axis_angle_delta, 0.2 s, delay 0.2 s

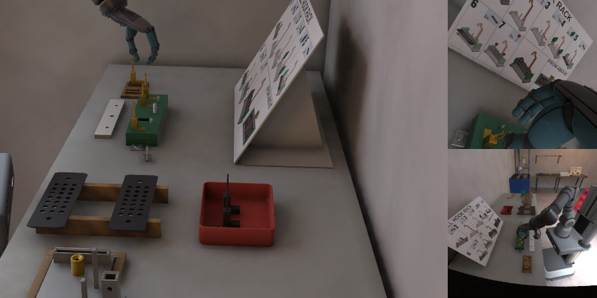R 481 168 123, 8 -3 -100, 76 -64 8, 22, tips 13 22 105, 20 57 105, 5 57 106. Base. Camera 320 -1296 602, 21 88 -43, 97 -22 3

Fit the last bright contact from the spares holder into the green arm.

position: -0.7 9.8 0.7; rotation: -0.08 1.00 0.03 1.4; gripper: 2.2; thumb: 0.0 0.0 0.0; index: 0.0 0.0 0.0; middle: 0.0 0.0 0.0
base: 0.0 0.0 0.0
